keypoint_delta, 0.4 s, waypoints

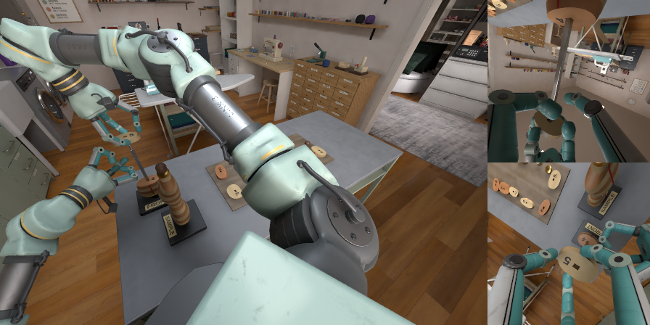R -337 293 446, 30 94 17, -82 35 -45, 44, tips 0 -28 145, 28 13 146, -29 14 146. L -376 377 420, 16 14 98, -74 68 2, 9, tips 0 0 147, 17 -9 108, -16 -10 108. Base. Head -59 42. Camera 596, 0 67 74, 100 0 0

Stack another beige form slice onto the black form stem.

R503530500485506491508495505t500500500i494499499m505499499 L500500500497503500504497500t500500500i500500500m500500500 B500500500
